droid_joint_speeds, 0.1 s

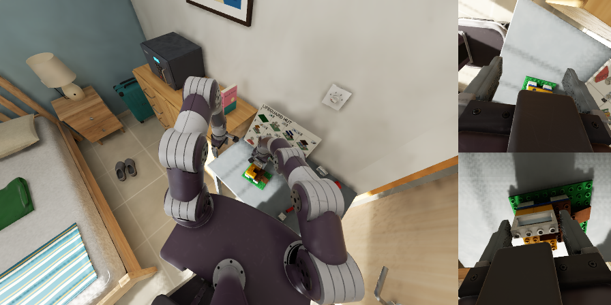R joints -30 68 36 33 1 43 42, 496 65 86, -1 1 -100, -23 -97 0, 74. L joints 15 29 39 91 0 21 70, 422 285 203, 1 0 -100, 100 -9 1, 94. Torso joints 814. Base. Camera 6 32 936, 48 23 -85, 43 -90 0

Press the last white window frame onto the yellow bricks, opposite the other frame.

[0.02, -0.67, 0.20, 0.38, -0.03, 0.10, 0.09, 0.21, 0.00, 0.00, 0.00, 0.00, 0.00, 0.00, 0.01, 0.00, 0.000, 0.000, 0.000, 0.00]
